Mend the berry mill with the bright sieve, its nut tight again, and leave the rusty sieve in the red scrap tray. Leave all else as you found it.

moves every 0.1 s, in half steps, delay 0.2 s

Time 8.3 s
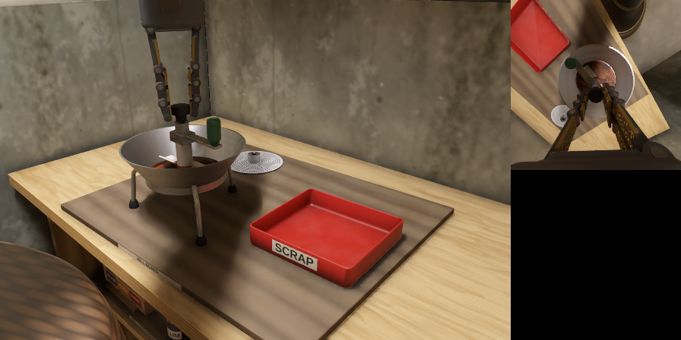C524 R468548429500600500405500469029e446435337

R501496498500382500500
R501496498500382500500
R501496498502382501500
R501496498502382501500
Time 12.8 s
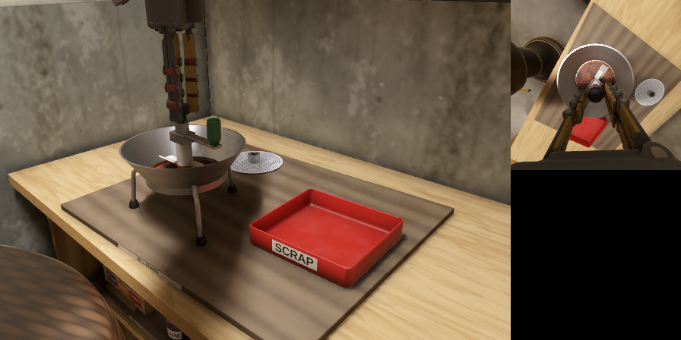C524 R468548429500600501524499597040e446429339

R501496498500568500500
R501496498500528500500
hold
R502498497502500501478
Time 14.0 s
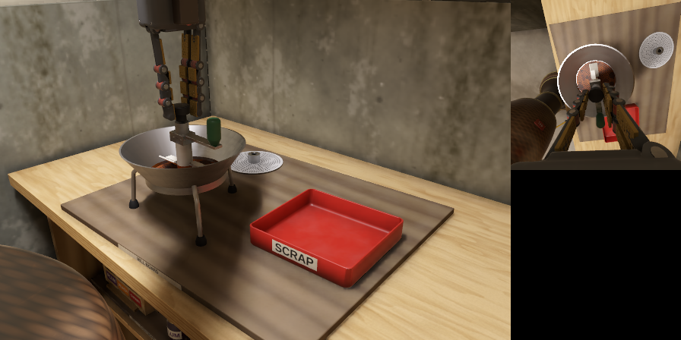C524 R468548429500600501575500566030e447428339

R501496498501456498500
R501496498501416498500
R501496498501392498500
R501496498501388498500
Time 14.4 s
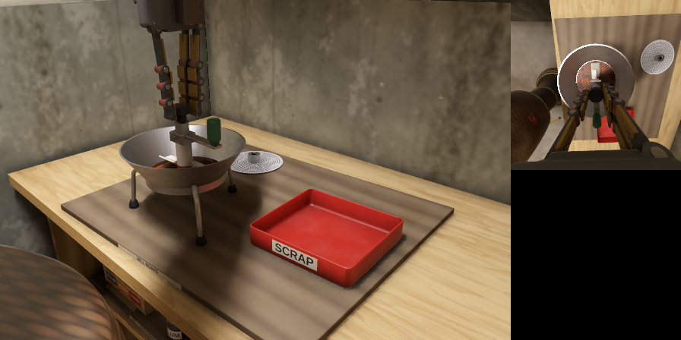C524 R468548429500600501561500579029e447428339

R501496498500388500500
R501496498500388500500
R501496498502386501500
R501496498502386501500
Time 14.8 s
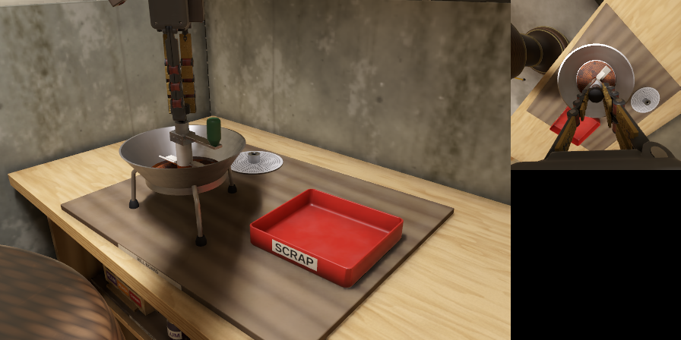C524 R468548429500600500488500599029e447428340

R501496498503388499500
R501496498503388499500
R501496498500386500500
R501496498500386500500
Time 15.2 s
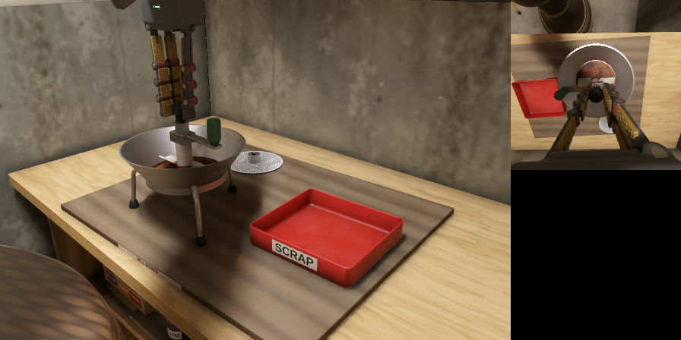C524 R468548429500600501421500562029e447427340

R501496498500388500500
R501496498502388501500
R501496498502386501500
R501496498500386500500
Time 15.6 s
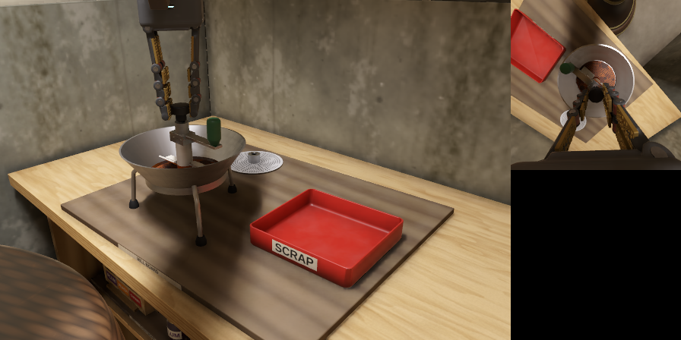C524 R468548429500600500401500488029e447426341

R501496498500388500500
R502496497500388500500
R502496497502388501500
R502496497500386500500
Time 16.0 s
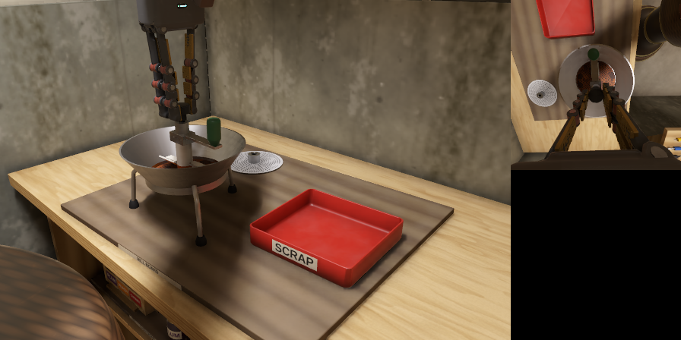C524 R468548429500600500438500421029e447426341

R501496498500386500500
R501496498501386498500
R501496498501388498500
R501496498500388500500
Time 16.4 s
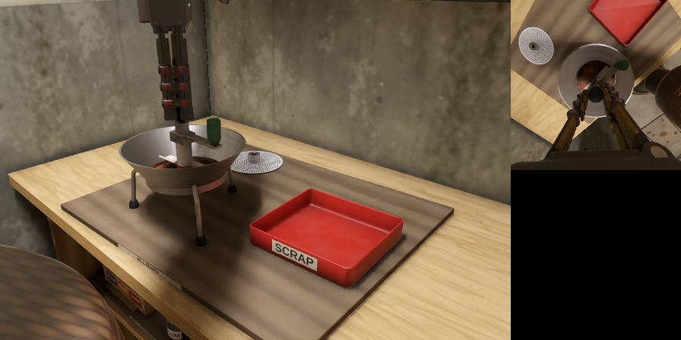C524 R468548429500600500512500401029e447425341

R501496498502388501500
R502496497502394501500
R501496498501430498500
hold
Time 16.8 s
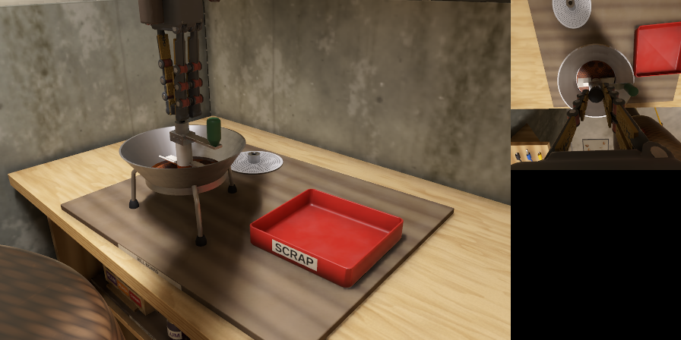C524 R468548429500600500578500438029e447425341

R501496498502494501500
hold
hold
hold
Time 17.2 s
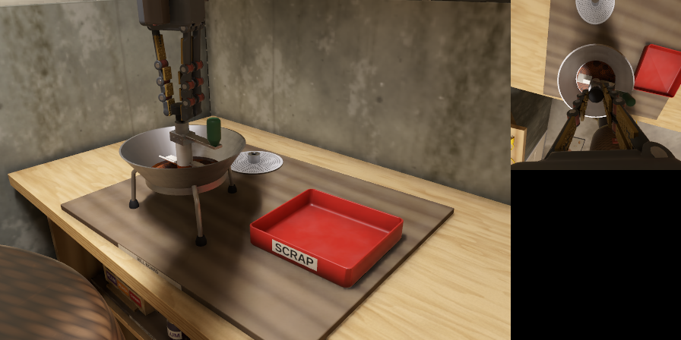C524 R468548429500600500590500457029e447425341

R501496498500502500511
hold
hold
hold
R502496497
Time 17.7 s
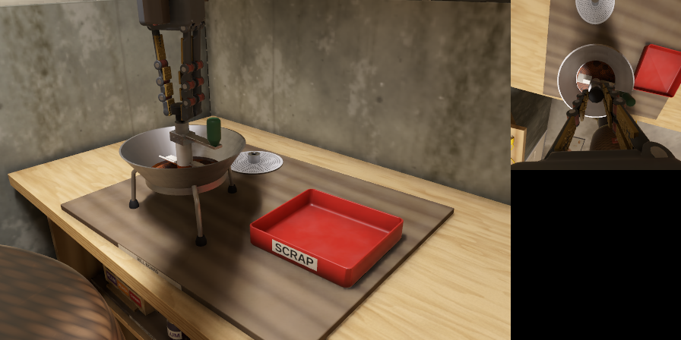C524 R468548429500600500590500457033e447425342

hold
R501496496502524501500
R501498496502566501500
R501498496500598500500
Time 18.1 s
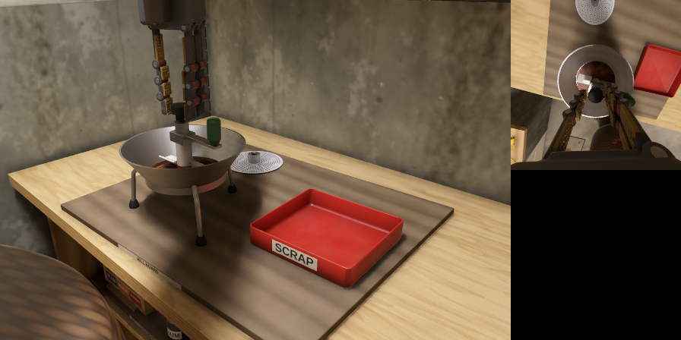C524 R468548429500600500590500456041e447425341

R501496498500610500500
R501496498500612500500
R501496498500614500500
R501498496500614500500
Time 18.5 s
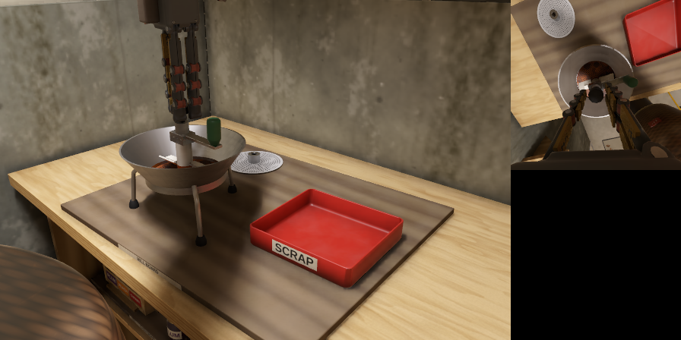C524 R468548429500600501552501415041e447424341

R501498496500614500500
R501498496499612502500
R501496498499612502500
R501496498500612500500
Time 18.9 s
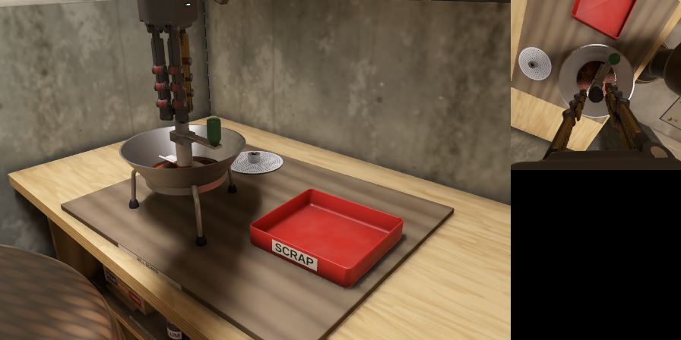C524 R468548429500600501466501406041e447424341

R502496497500614500500
R501496496500614500500
R502496497500612500500
R501498498500612500500
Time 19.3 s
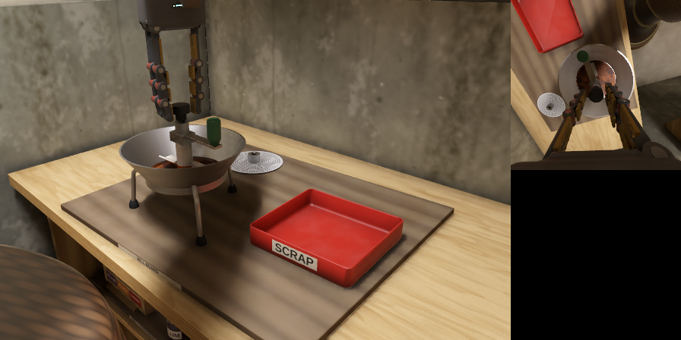C524 R468548429500600501410500457041e447423342

R501498498500612500500
R499496497500614500500
R501496496500614500500
R501496496502612501500
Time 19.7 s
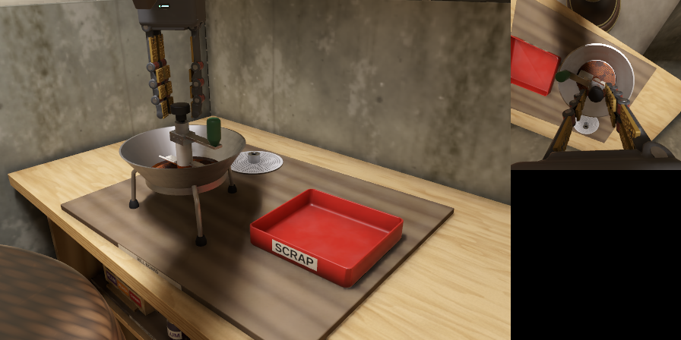C524 R468548429500600500406500533041e447423342

R502498497502612501500
R501496498500612500500
R501496498500614500500
R501496498500614500500
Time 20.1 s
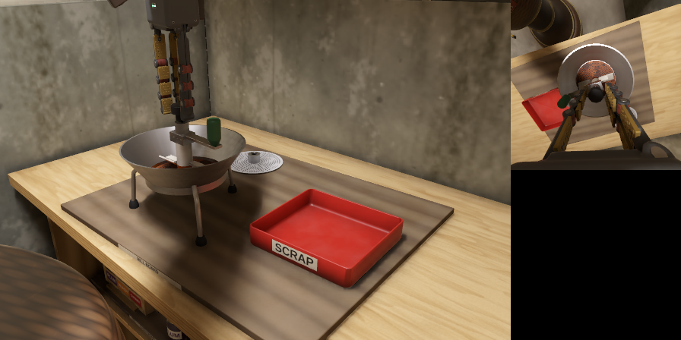C524 R468548429500600501457499590041e447423342

R501498496502612501500
R501496496502612501500
R501496496500612500500
R501496498500590500500
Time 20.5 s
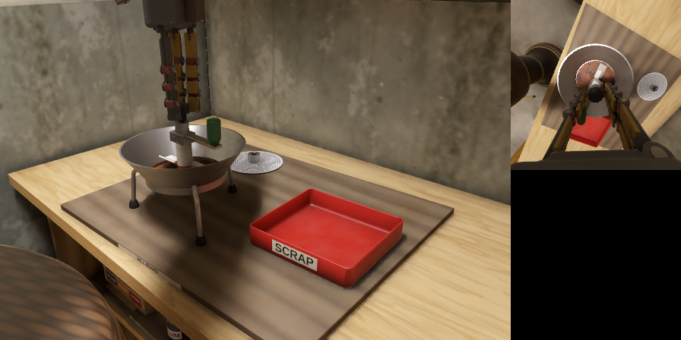C524 R468548429500600501533499594041e447422342

R501498498500548500500
hold
hold
R501496496500500500478
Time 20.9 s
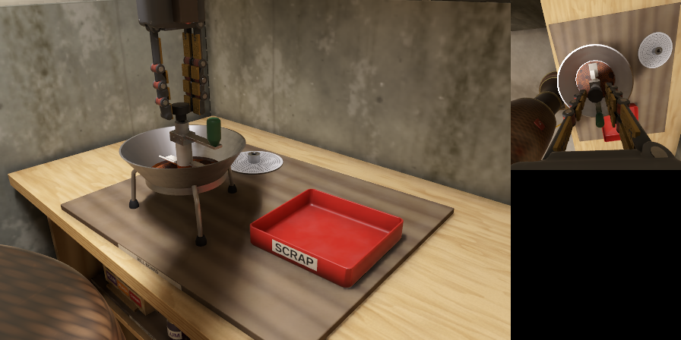C524 R468548429500600501575499566041e447422343

hold
hold
R501498498
hold
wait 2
